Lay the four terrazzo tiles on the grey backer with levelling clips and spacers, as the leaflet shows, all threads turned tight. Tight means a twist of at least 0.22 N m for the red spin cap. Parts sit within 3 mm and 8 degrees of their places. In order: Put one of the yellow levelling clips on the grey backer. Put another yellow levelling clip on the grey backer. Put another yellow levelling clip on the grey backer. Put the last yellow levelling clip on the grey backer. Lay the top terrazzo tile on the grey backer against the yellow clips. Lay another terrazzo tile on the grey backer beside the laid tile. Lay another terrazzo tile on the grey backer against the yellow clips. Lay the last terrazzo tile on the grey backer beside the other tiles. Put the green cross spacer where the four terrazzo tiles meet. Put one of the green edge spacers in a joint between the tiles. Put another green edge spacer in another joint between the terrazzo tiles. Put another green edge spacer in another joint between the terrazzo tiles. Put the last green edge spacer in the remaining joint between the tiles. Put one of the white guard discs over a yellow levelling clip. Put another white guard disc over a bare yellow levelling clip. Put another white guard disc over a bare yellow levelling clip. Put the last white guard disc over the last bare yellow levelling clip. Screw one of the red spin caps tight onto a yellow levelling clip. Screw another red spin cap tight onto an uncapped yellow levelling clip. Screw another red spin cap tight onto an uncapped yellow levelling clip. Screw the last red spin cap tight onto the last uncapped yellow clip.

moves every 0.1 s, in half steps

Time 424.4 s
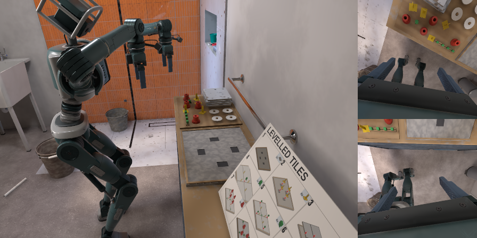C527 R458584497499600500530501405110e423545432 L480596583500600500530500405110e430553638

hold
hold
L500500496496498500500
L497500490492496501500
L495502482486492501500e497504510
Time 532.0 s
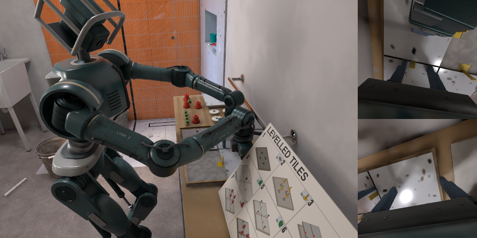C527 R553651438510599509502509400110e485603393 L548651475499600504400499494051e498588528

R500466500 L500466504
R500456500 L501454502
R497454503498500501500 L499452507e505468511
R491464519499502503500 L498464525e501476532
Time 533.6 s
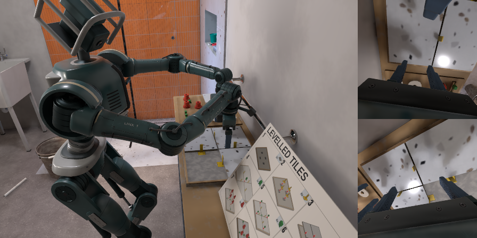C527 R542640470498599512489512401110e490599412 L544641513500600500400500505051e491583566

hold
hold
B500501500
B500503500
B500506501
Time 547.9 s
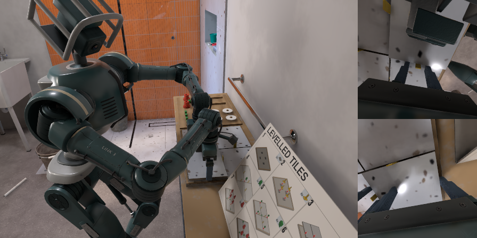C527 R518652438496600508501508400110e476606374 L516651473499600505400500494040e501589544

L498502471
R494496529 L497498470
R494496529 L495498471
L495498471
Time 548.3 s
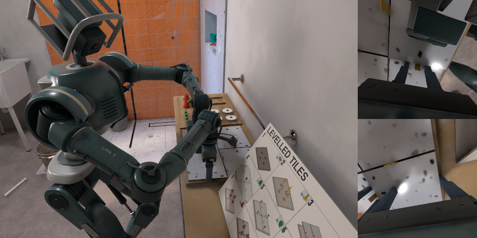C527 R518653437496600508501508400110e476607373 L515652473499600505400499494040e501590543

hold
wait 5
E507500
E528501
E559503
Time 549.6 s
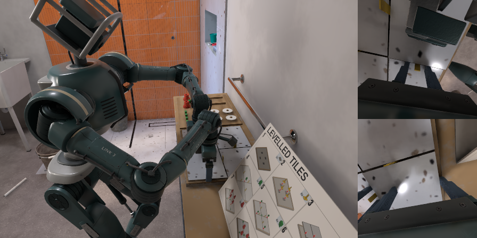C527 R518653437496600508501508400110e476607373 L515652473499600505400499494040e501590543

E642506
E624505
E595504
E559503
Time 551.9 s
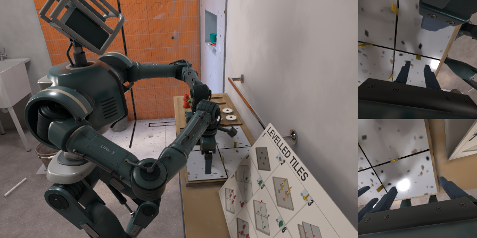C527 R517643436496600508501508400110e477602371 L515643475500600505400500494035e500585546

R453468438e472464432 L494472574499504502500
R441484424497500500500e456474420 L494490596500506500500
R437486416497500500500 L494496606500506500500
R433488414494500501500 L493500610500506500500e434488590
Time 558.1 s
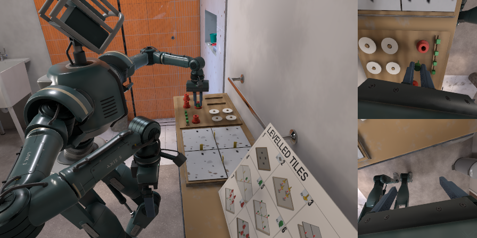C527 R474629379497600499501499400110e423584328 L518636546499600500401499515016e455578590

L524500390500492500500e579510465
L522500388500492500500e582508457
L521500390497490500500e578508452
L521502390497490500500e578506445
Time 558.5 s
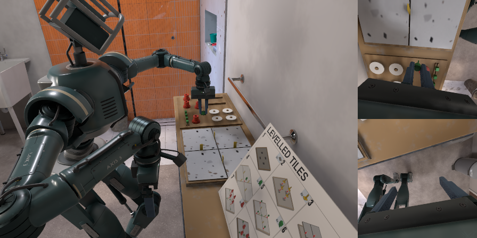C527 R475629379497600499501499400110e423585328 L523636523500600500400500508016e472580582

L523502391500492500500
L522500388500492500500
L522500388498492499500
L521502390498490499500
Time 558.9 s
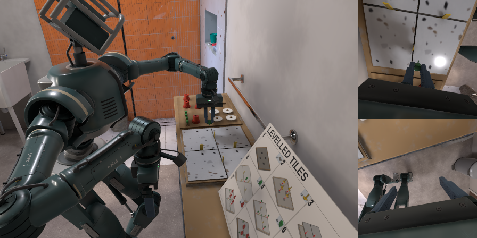C527 R474629379497600499501499400110e423585328 L527636503500600500400500503016e488582567

L522502393500490500500
L522500393500492500500e553498410
L520500399500494500500
L516504421498494499500
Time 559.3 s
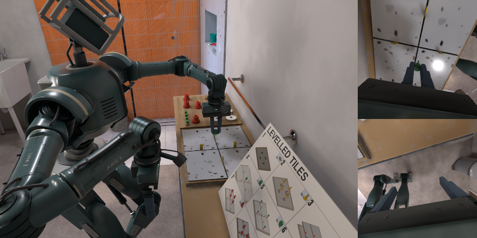C527 R474629379497600499501499400110e423585328 L532637478499600501400499496016e500582548

L510514444498494499500
L507530466
L504540481
L502542494
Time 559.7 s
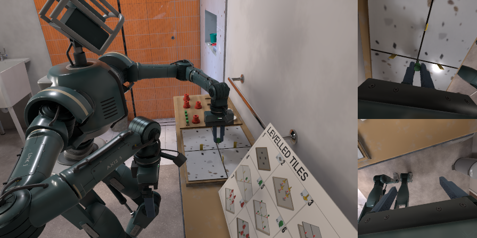C527 R475629379497600499501499400110e423585328 L533643472500600500400500494016e502585540

L500536500
L500524500
L500514500
L500506500
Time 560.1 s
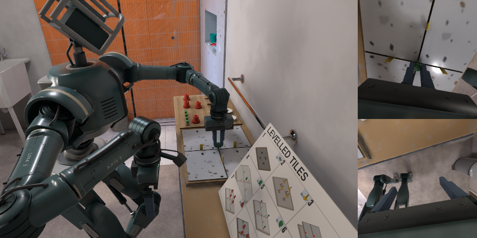C527 R475629379497600499501499400110e423585328 L533648472500600500400500494016e502588540

hold
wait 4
L501502498
L501504498
L500508497
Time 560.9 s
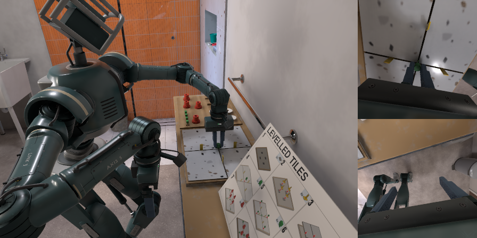C527 R474629379497600499501499400110e423585328 L534648472500600500400500494016e502588540

L500512500
L500514500
L500512500
L500512500
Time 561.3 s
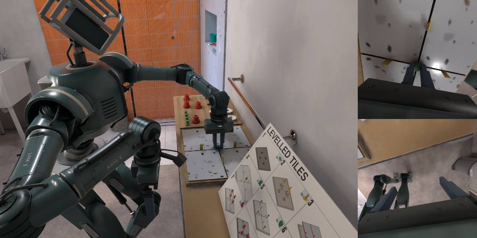C527 R474629379497600499501499400110e423585328 L533651471500600500400500494016e502589539

L499510502
hold
hold
hold
L500500500
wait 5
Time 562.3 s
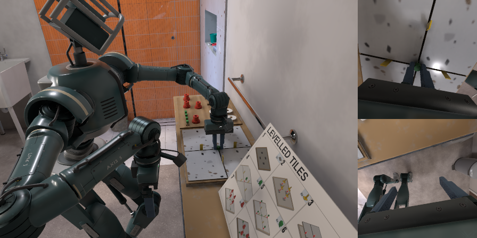C527 R474629379497600499501499400110e423585328 L533651471500600500400500494016e502590539

L500500500500500500514
hold
hold
hold
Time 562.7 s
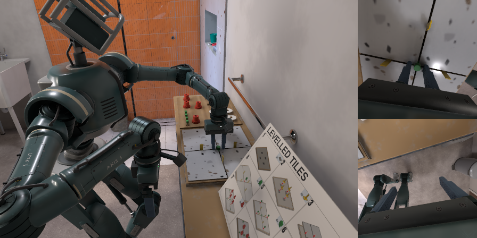C527 R474629379497600499501499400110e423585328 L533651471500600500400500494030e502590539

L500490500
L500474500
L499452504
L496436509
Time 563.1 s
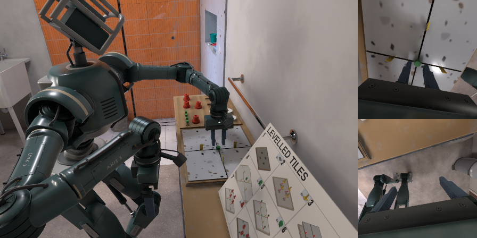C527 R475629379497600499501499400110e423585328 L533645472500600500400500494030e502588540

L487438525496500499500
L477460550491500499500
L468482573488500499500
L462496588486500500500
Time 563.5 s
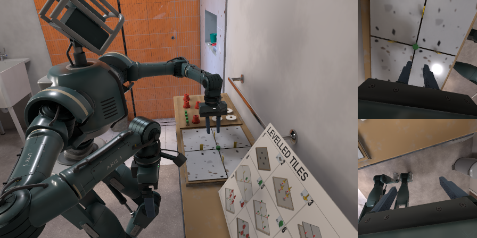C527 R475629379497600499501499400110e423585328 L528637484501600494400501494030e497585552

L459500596484500501500e428496613
L457502599484500501500
L458500598486502500500
L457502599486502500500
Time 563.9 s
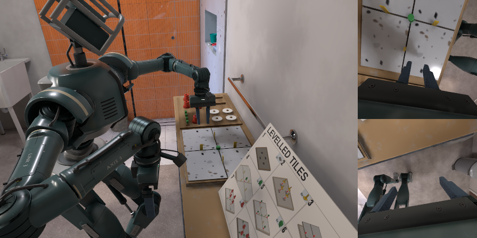C527 R475629379497600499501499400110e423585328 L519637504501598482400500495030e481584575

L457502599486500500500
L458502598486500500500
L458500598486500500500
L458500598486500500500
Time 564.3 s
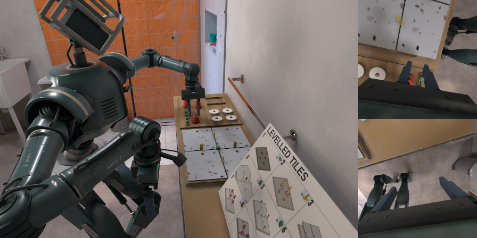C527 R475629379497600499501499400110e423585328 L510637524501596471400500495030e457581590

L460502594486500500500
L463502587488500499500
L471508570490500500500
L481514548493500500500
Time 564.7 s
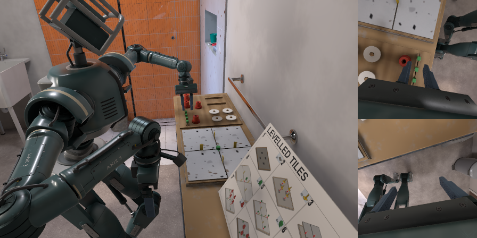C527 R474629379497600499501499400110e423585328 L503638541502593463400500495030e437575595

L489524526
L495528514
L498526506
L499518502
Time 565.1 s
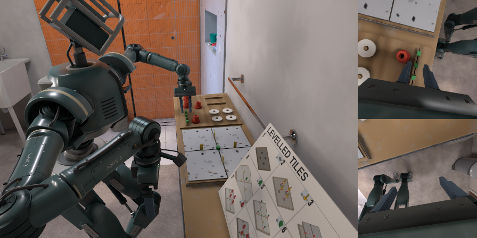C527 R474629379497600499501499400110e423585328 L502644543502592462400500495030e435574595

L501510498
hold
hold
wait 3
L500514500
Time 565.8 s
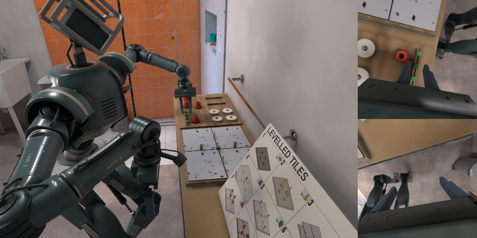C527 R475629379497600499501499400110e423585328 L502644543502592462400500495030e435574595

L499530502
L499534502
L502528501
L503518500
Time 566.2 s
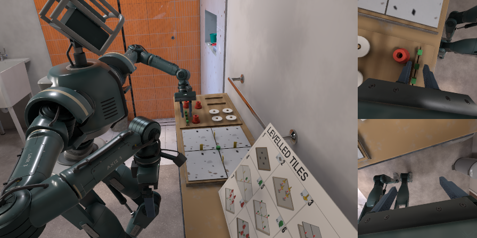C527 R474629379497600499501499400110e423585328 L502650543502592462400500495030e437575595

L500512500
hold
L500502500
L500500500500500500470
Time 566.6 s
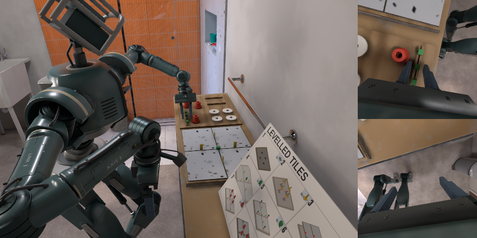C527 R474629379497600499501499400110e423585328 L502652543502592462400500495030e437575595

hold
hold
hold
hold
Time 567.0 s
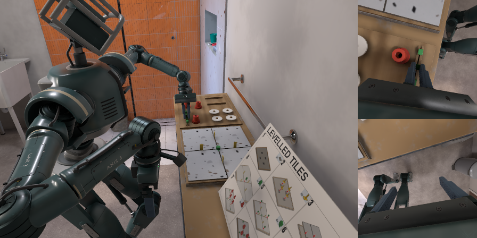C527 R474629379497600499501499400110e423585328 L502652543502592462400500495011e437575595

hold
L500498500
L500482500
L500462500
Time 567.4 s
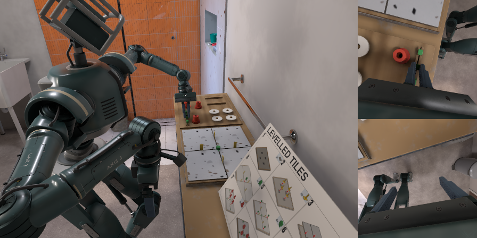C527 R475629379497600499501499400110e423585328 L502651543502592462400500495011e437575595

L501440498
L505428493
L515438479500490500500
L524460466499478502500
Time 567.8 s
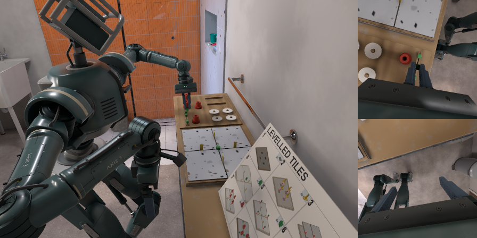C527 R474629379497600499501499400110e423585328 L503638542503593462400500492011e435574595

L538480453497470500500
L545492446498466499500
L547500440498462499500
L548500439500462500500
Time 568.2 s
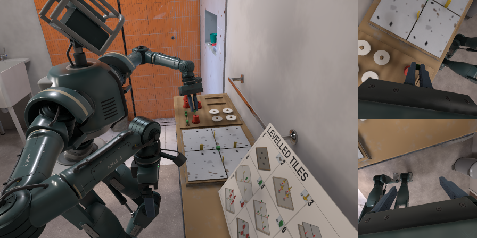C527 R474629379497600499501499400110e423585328 L513635529513592464406500465011e444577594

L548500439500462500500
L548500439498462499500e565516480
L547500440498462499500e566510476
L549500441500462500500
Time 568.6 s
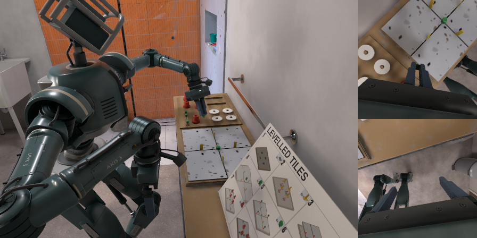C527 R474629379497600499501499400110e423585328 L523635517523592469419501441011e458581589

L547502443499462502500
L549500441499460502500
L547500440498460499500
L546500442498462499500
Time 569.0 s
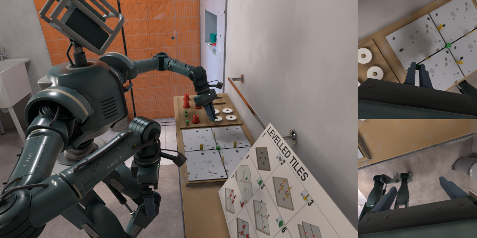C527 R474629379497600499501499400110e423585328 L534635504531592477439500421011e473584581

L546502442500462500500
L546500442500462500500
L546500442500462500500
L546500442500462500500
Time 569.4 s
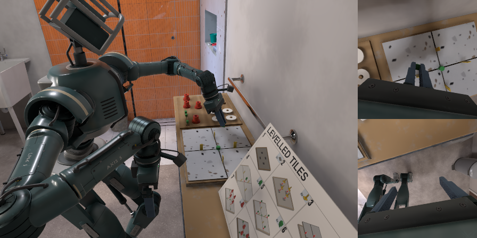C527 R474629379497600499501499400110e423585328 L543636492536592486463501407011e487587568

L545500443500462500500
L546500442500462500500e550502422
L545500443498462499500e546500417
L544502445498464499500e538498422
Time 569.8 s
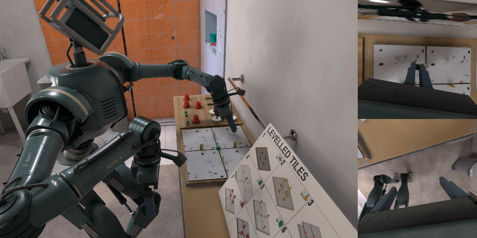C527 R475629379497600499501499400110e423585328 L552636482538592496486501401011e498588551

L539508454500468500500
L537514465500474500500
L537530479500484500500
L534544490
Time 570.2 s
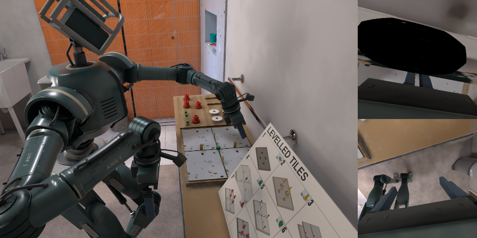C527 R474629379497600499501499400110e423585328 L561640474538593503506501400011e503589538

L527544497
L519532501
L512520501
L506512502
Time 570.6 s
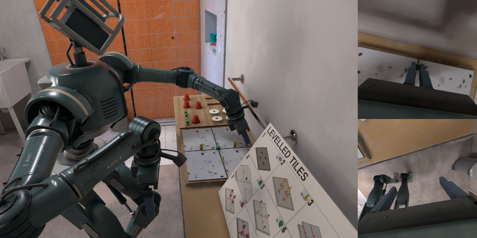C527 R474629379497600499501499400110e423585328 L565647473538592503505501400011e503592535

hold
hold
hold
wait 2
L501504498500494500500
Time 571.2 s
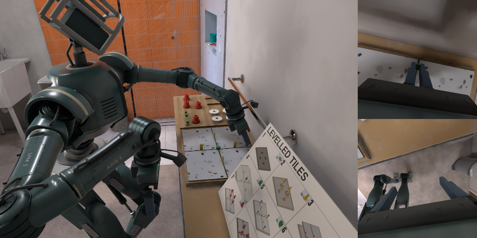C527 R474629379497600499501499400110e423585328 L565647474538592503505501400011e503592535

L501510496500488500500
L501508496
hold
hold
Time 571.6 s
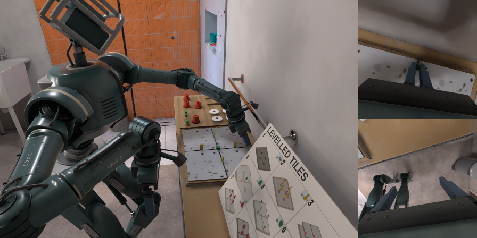C527 R474629379497600499501499400110e423585328 L565648473538592505511501401011e503593533

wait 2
L501502498500502500500
L501502498500506500500
L500504497500508500500
L500506500
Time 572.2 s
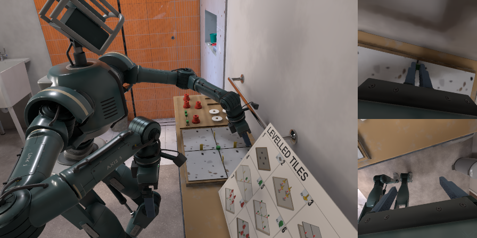C527 R474629379497600499501499400110e423585328 L565648473538592504507501400011e503593533

L500510500
L500512500
L500512500
L500510500
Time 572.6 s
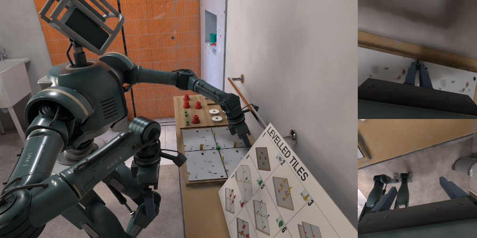C527 R474629379497600499501499400110e423585328 L565651473538592504507501400011e503594533

L500508500
hold
L500500500
hold
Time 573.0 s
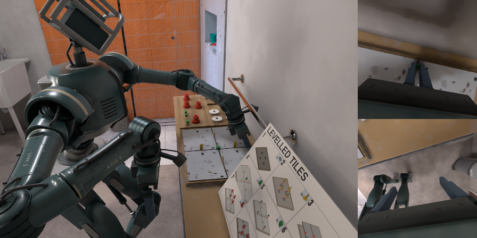C527 R474629379497600499501499400110e423585328 L565651473538592503507501400011e502595533

hold
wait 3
L500500500500500500513
hold
hold
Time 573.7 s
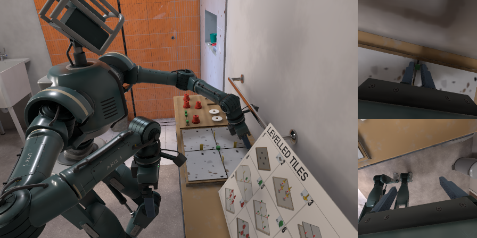C527 R474629379497600499501499400110e423585328 L565651473538592503507501400024e502595533

hold
hold
L497490500
L491474499
L477452501
